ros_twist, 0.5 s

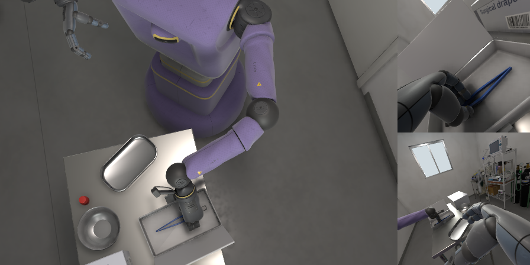R 425 -74 298, -10 82 -56, 100 6 -8, 83, tips 17 -11 104, 26 92 107, 7 92 107. L 682 388 19, 0 1 -100, -55 -83 -1, 12, tips 17 -24 105, 26 -52 106, 7 -52 106. Camera 764 458 1302, -25 -14 -96, -52 85 1

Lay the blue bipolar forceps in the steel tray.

right_twist: {linear: {x: -0.001, y: 0.000, z: 0.000}, angular: {x: 0.00, y: 0.00, z: 0.00}}
right_gripper: {position: 0.083}
right_thumb: {thumb_x: 0.000, thumb_y: 0.000, thumb_z: 0.000}
right_index: {index_x: 0.000, index_y: 0.000, index_z: 0.000}
right_middle: {middle_x: 0.000, middle_y: 0.000, middle_z: 0.000}
left_twist: {linear: {x: 0.000, y: -0.001, z: 0.001}, angular: {x: 0.00, y: 0.00, z: 0.00}}
left_gripper: {position: 0.000}
left_thumb: {thumb_x: 0.001, thumb_y: -0.001, thumb_z: 0.000}
left_index: {index_x: 0.000, index_y: 0.000, index_z: 0.001}
left_middle: {middle_x: 0.000, middle_y: 0.000, middle_z: 0.002}
